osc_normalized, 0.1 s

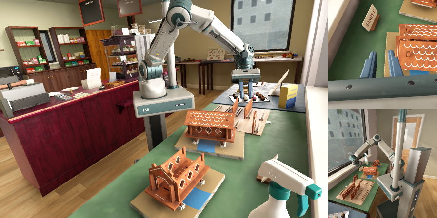R 466 342 197, 63 -31 -71, -44 -90 0, 20. Base. Camera 1108 -105 431, -93 14 -34, 18 98 -10

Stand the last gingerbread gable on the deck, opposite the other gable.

[-0.075, 0.109, -0.069, -0.002, 0.000, -0.069, 0.63, 0.000, 0.000, 0.000]
